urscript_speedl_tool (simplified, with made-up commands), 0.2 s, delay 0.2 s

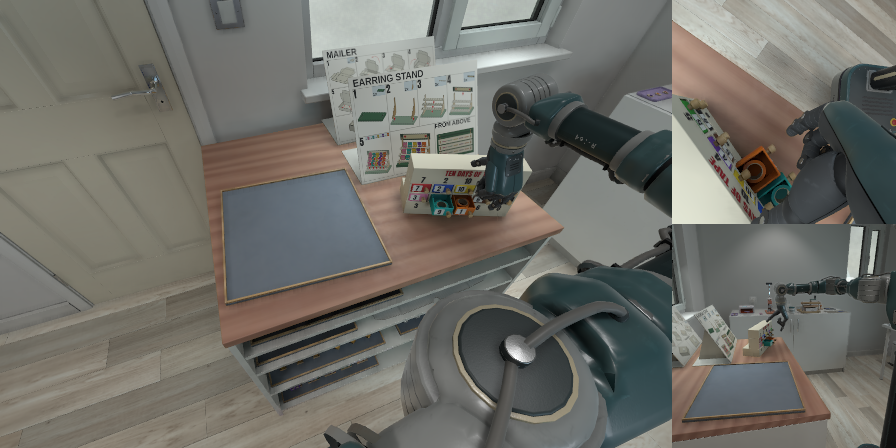R 338 444 520, -10 80 58, 32 58 -75, 63, tips 15 -6 124, 15 100 125, 6 43 74, -10 40 66, -21 39 59. Base. Head -50 48. Camera 1421, 0 74 67, 100 0 0

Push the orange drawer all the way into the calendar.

speedl(in_tool([-0.013, -0.017, 0.053, 0.25, 0.27, 0.58]), a=5)
rq_move(88)
set_thumb([0.000, 0.000, 0.000])
set_index([0.000, 0.000, 0.000])
set_middle([0.000, 0.000, 0.000])
set_ring([0.000, 0.000, 0.000])
set_little([0.000, 0.000, 0.000])
set_base([0.000, 0.000, 0.00])
set_head([0.00, 0.00])
